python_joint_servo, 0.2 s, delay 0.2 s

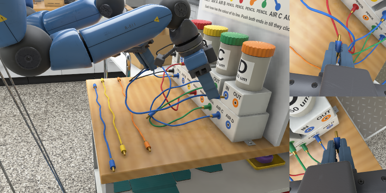R joints -8 13 96 -16 -81 30, 616 -203 148, 48 -21 -85, -40 -92 0, 11. L joints -37 5 106 -23 -85 65, 511 3 153, 56 6 -82, 45 -86 25, 11. Torso joints 831. Base. Camera 286 -693 415, 26 85 -46, 96 -27 5
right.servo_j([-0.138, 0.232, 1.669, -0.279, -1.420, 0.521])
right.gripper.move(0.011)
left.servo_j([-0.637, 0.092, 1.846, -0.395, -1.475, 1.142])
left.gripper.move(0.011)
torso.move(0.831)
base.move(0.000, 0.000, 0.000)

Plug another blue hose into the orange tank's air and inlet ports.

right.servo_j([-0.075, 0.241, 1.521, -0.149, -1.221, 0.273])
right.gripper.move(0.000)
left.servo_j([-0.598, 0.202, 1.692, -0.207, -1.295, 0.911])
left.gripper.move(0.000)
